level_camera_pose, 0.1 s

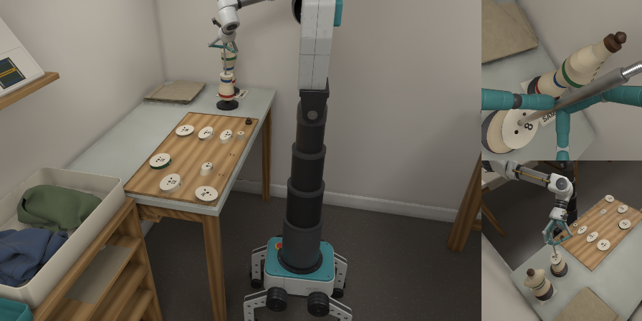R -94 549 1874, -12 64 76, 95 -14 28, 5, tips 0 -14 166, 6 4 166, -3 3 167. Base. Camera 1652, -1 55 84, 100 3 0
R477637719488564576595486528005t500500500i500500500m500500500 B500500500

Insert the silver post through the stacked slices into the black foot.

R477638719488564575595486528000t500507497i495497496m505493495
